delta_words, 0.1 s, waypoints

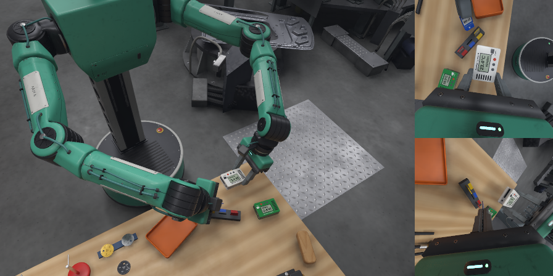R 58 732 330, 45 83 33, 22 -46 86, 1. L 138 753 438, -33 92 -20, -46 3 89, 49. Camera 854, 3 79 61, 100 -4 0

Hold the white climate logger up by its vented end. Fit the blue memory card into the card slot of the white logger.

R left 15 up 19 near 8 tipaway 18 cw 7 tipright 7 close 1 L left 15 up 23 near 11 tipnear 1 ccw 14 tipleft 4 close 10
